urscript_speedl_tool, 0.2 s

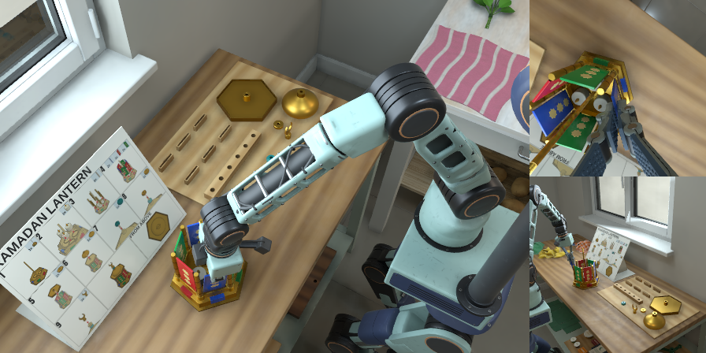R -94 1081 527, -12 98 14, 31 17 -94, 3. Base. Camera 1242, 1 81 59, 100 -1 0

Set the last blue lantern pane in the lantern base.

speedl(in_tool([0.006, 0.007, 0.002, -0.01, 0.04, 0.00]), a=5)
rq_move(254)
set_base([0.000, 0.000, 0.00])
